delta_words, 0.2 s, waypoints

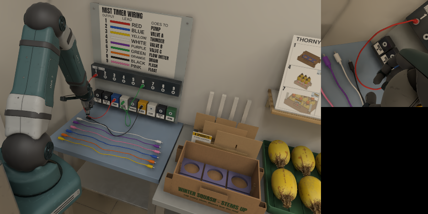R -295 661 987, 8 100 5, -6 -4 100, 9, tips 17 29 107, 18 64 108, 6 44 74. Camera 779, 4 52 85, 100 -9 0

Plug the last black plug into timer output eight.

R left 20 down 8 away 2 tipaway 1 cw 6 tipleft 6 open 1t500500500i499499500m500500500
